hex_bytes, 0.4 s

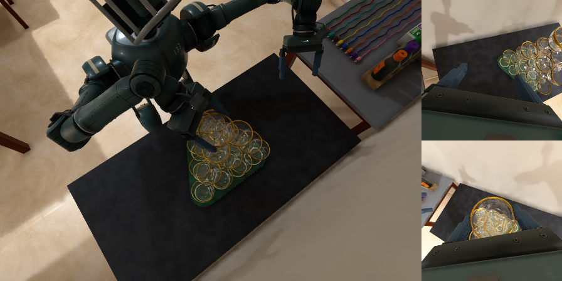R 20 540 215, 66 71 -24, -33 -1 -94, 87. L 300 681 478, 7 77 -64, -99 -1 -12, 104. Base. Camera 1044, 1 94 33, 100 -1 0

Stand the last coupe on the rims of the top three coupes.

8465B084E8AA8137654228008008008008008000E3800800800
